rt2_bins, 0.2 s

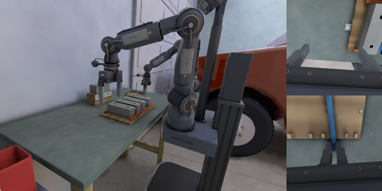R 474 -247 844, 7 0 -100, 9 -100 0, 9. L 348 389 974, 0 0 -100, 0 -100 0, 110. Base. Camera -53 894 1167, 41 -87 -27, -89 -44 7

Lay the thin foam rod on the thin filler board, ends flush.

0 128 127 127 128 128 128 236 128 128 128 128 128 128 0 128 128 128
